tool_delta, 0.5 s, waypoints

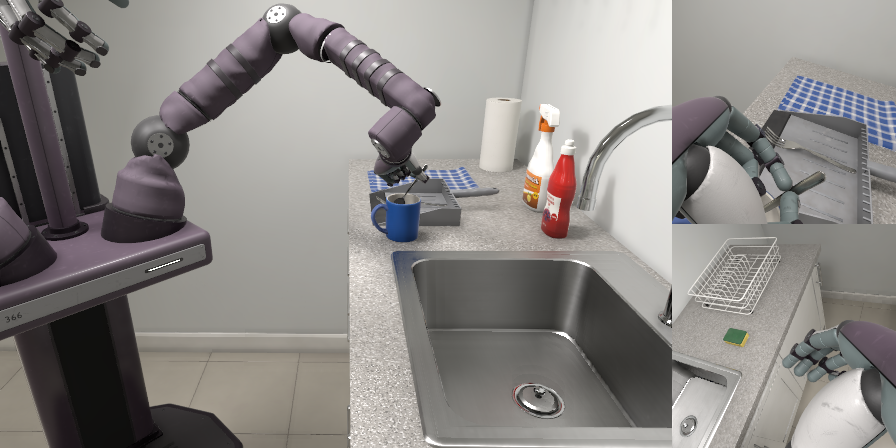R -248 -3 567, 67 66 34, 12 36 -93, 114, tips 15 -24 137, 21 109 141, 4 109 141, -13 110 136, -28 111 118. L 186 337 1066, 60 70 40, 55 0 -83, 0, tips 17 -31 122, 18 -48 122, 7 -37 67, -10 -36 59, -22 -34 54. Camera 1383, 0 39 92, 100 1 0

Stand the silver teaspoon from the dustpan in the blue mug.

R500500500500500500500 L452496500500500500501t500496498i500502499m500500500r500500500l500500501
